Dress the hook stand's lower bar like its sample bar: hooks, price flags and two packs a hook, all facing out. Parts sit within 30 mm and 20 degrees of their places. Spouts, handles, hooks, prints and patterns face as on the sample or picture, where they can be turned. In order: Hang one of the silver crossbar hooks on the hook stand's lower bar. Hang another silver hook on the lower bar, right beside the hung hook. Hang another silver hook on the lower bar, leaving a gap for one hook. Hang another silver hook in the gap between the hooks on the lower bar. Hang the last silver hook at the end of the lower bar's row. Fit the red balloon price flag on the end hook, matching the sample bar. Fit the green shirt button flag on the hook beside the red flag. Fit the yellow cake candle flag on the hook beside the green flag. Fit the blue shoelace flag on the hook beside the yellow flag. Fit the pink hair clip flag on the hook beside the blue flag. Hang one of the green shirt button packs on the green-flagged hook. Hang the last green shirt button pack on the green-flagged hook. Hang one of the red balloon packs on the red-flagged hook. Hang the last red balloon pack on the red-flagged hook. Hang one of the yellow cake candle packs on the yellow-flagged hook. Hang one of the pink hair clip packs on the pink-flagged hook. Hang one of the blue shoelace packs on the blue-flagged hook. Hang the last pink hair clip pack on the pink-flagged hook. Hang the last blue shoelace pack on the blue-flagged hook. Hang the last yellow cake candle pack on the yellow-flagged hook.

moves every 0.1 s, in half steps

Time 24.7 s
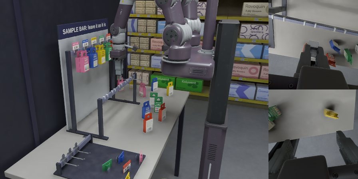C520 R560602660500600500535500594094e565476646 L482592565501600498534502594014e509474542

L527508620
L525520620
L523528617
L521532607
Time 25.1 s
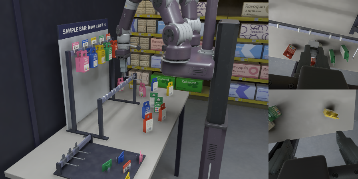C520 R560602660500600500535500594094e565476646 L487597590501600497534502594014e511482558

L517534592502500498500
L513528567
L508518540504502499500
L503506519
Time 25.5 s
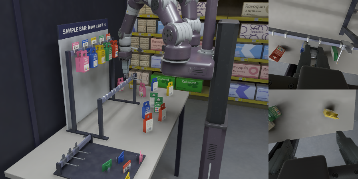C520 R560602660500600500535500594094e565476646 L489602603502600498535501594014e512490567

hold
hold
hold
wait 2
L501500496
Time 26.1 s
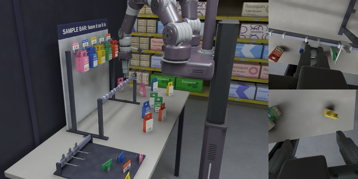C520 R560602660500600500535500594094e565476646 L489602604502600499535500594014e512491568

hold
L501498496
hold
hold
hold
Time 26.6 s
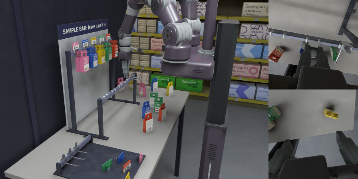C520 R560602660500600500535500594094e565476646 L489602603502600499535500594014e512491568

L501506496500498498500
L501514494501496496500
L501520494
L503524496
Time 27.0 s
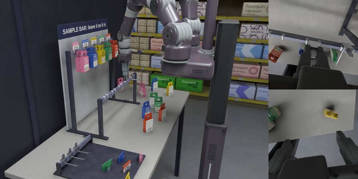C520 R560602660500600500535500594094e565476646 L489606603504600499533500594014e510493568

L503524496
L502524498
L500522498
L501516496
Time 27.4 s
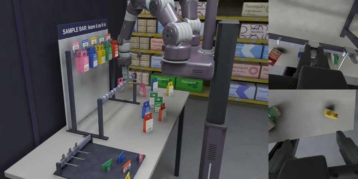C520 R560602660500600500535500594094e565476646 L489611603504600499533500594014e509497570

L501508496
hold
hold
L503500496500500500514
hold
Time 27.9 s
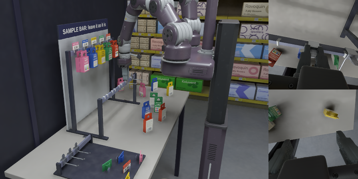C520 R560602660500600500535500594094e565476646 L489612603504600499533500594014e509498570

hold
L500498498
L500496498
L500484498
L501470496498500502500
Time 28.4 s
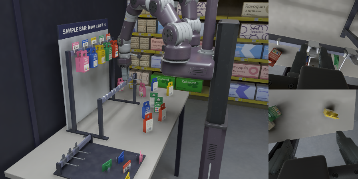C520 R560602660500600500535500594094e565476646 L489611603504600499533500594028e509497570

L499464484497500504500
L493464466
L486466437
L481468410
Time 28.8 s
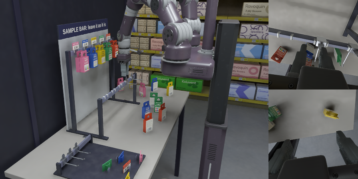C520 R560602660500600500535500594094e565476646 L487604596502600498533501594028e510490564

L476468390
L475468382
L476474378500500500500
L478484377
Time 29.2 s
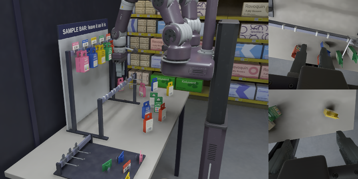C520 R559602660500600500535500594094e565476646 L482597572502600499533500594028e507480549

L480494377
L480504375500500500503
L480514375
L484524378
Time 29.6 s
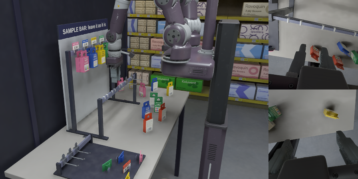C520 R560602660500600500535500594094e565476646 L477598545503600500534499594031e502478533

L481534381
L477542383500502502500
L468548389
L461554396
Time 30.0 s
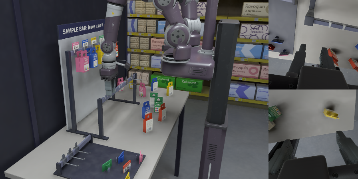C520 R560602660500600500535500594094e565476646 L471607521502600501534498594031e493484518

L449560402
L442564409
L435570418497500504500
L432572424
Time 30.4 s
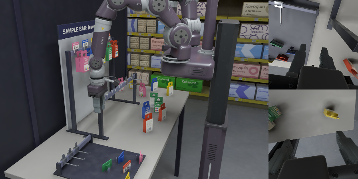C520 R559602660500600500535500594094e565476646 L459621502502600501534499594031e482499504

Re500500498 L429572427e455584452
L429572429
L432568434
L441560443
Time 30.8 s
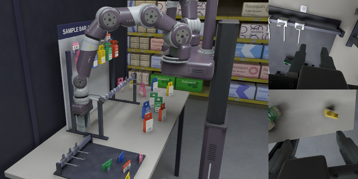C520 R559602660500600500535500594094e565476646 L444636487502600501534499594031e475518494

L458544459499500504500
L474526475
L488510488
hold
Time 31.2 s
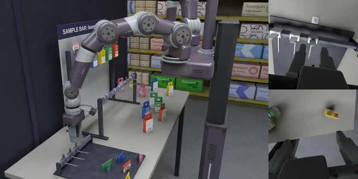C520 R559602660500600500535500594094e565476646 L437643480501600501535499594031e474528491

L500498500
hold
hold
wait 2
L502498502
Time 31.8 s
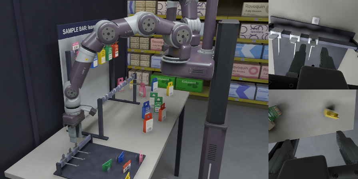C520 R559602660500600500535500594094e565476646 L437643480500600500534500594031e474528491

hold
hold
hold
L502506500
L500516502
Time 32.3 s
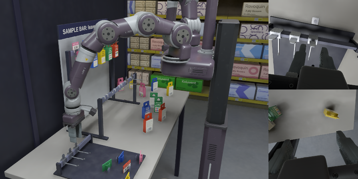C520 R559602660500600500535500594094e565476646 L437644481500600500534500594031e474529491

L498526502500498502500
L498532500
L500528500
L502520500
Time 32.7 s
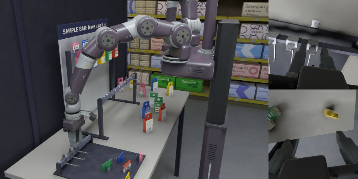C520 R559602660500600500535500594094e565476646 L436650481500600500534500594031e473535491

L502510500
hold
hold
L502496500498500500469
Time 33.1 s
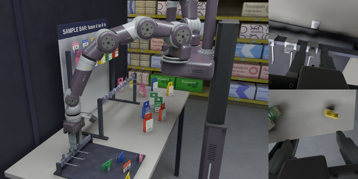C520 R559602660500600500535500594094e565476646 L436652481500600500534500594031e473537491

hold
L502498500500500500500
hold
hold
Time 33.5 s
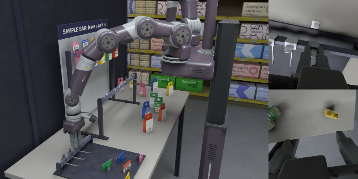C520 R559602660500600500535500594094e565476646 L436652481500600500534500594014e473536492

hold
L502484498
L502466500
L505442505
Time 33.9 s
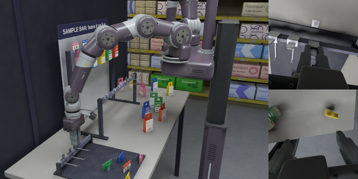C520 R559602660500600500535500594094e565476646 L436647481500600500534500594014e473533492

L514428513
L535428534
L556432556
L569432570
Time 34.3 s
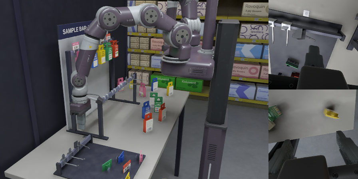C520 R559602660500600500535500594094e565476646 L444632490499600499534501594000e475515496

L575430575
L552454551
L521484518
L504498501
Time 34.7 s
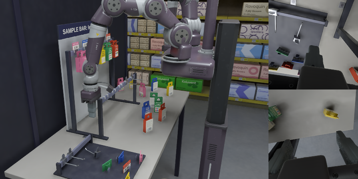C520 R560602660500600500535500594094e565476646 L453624498499600499534501594000e479503502

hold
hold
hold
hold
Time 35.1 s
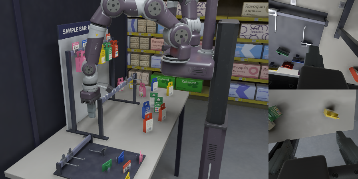C520 R559602660500600500535500594094e565476646 L453624498500600500534500594000e479503502

hold
hold
hold
L500492498499500506536
L500488498498500512500
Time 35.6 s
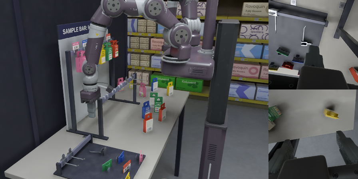C520 R559602660500600500535500594094e565476646 L453624498498600499534501594009e480502502

L504490501498500514500
L506494501497500516500
L508504501499500518500
L512512500499500518500
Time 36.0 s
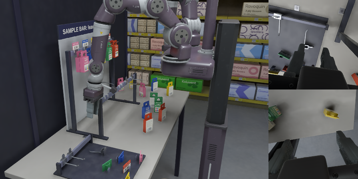C520 R560602660500600500535500594094e565476646 L453623498487599497533507594036e482500503

L516518499497498516500
L520524501497498516500
L524532502498498514500
L526536500498494514500
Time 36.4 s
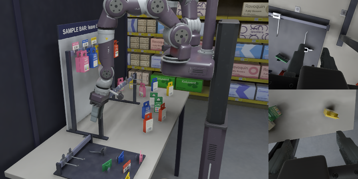C520 R559602660500600500535500594094e565476646 L457629498475597495531512594036e481505502

L528538501500482512500
L529540499500470510500
L527540496498452510500
L529540497499436508500
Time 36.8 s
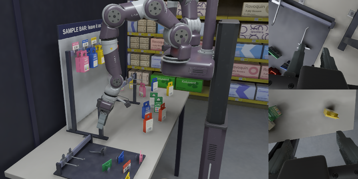C520 R559602660500600500535500594094e565476646 L463638498469594488507515599036e480514504

L529540497498424510500
L527538494497420516500
L523534494494422521500
L519532493492426523500
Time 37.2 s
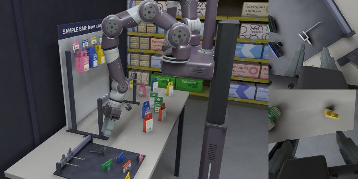C520 R559602660500600500535500594094e565476646 L468646497471591469450514585036e478526515

L515526494492434525500
L511520494491444527500
L507516495494454525500
L503512494494464523500
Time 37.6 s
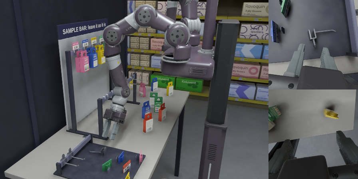C520 R559602660500600500535500594094e565476646 L470652496473583451416504555036e479535525

L501506496496478513500
hold
hold
hold
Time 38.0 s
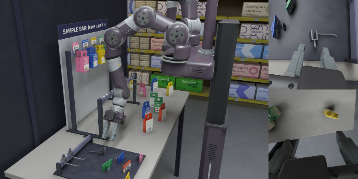C520 R560602660500600500535500594094e565476646 L470653496473580447411500546036e479538527

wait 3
L503500496
hold
hold
L500498500
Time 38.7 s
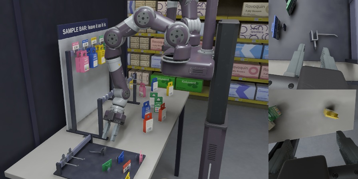C520 R559602660500600500535500594094e565476646 L470653495473580447411500546036e479538527

L500500498
L497506493500500502500
L494514489
L490520484498498502500
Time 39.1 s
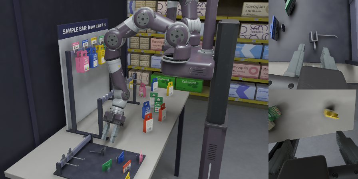C520 R559602660500600500535500594094e565476646 L469654494472580447411500546036e479540526

L489526480498498502500
L489526480
L491524482
L494522485
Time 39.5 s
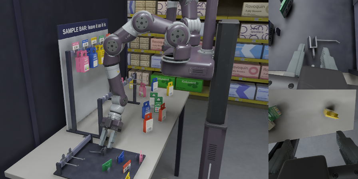C520 R559602660500600500535500594094e565476646 L467660490472579446411500545036e478546522

L496518485
hold
hold
hold
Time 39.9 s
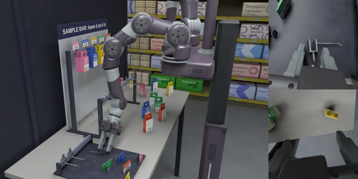C520 R559602660500600500535500594094e565476646 L466663488472579446411500546036e478548520

L502500498500500500495
hold
hold
L500498500500500500495
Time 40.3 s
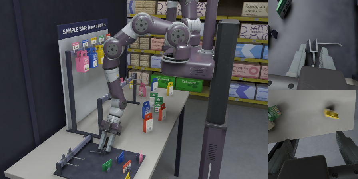C520 R559602660500600500535500594094e565476646 L466663488472579446411500546026e478548520

hold
L502498500500500502495
hold
L502498498500500500495
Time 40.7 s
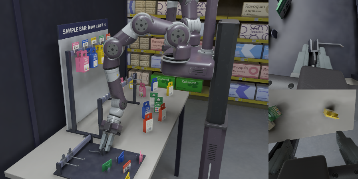C520 R559602660500600500535500594094e565476646 L466663489472579446411500546017e479549520

hold
L502500498500500500495
hold
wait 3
L502498498502500500505
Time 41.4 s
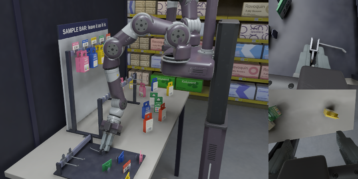C520 R559602660500600500535500594094e565476646 L466663488472579445411500546016e478549520

hold
hold
L500500500
hold
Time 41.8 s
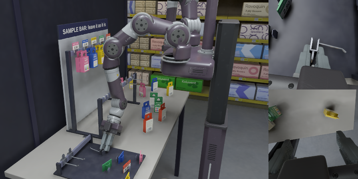C520 R559602660500600500535500594094e565476646 L466663488472579446411499546016e478548520

hold
L502490498500500500490
L502480498
L505464497
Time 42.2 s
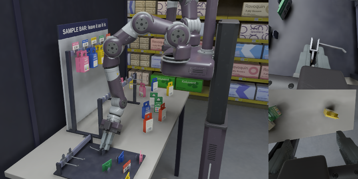C520 R559602660500600500535500594094e565476646 L466661488472579446411499546016e478546520

L507448497
L509428497
L512414498
L514408500
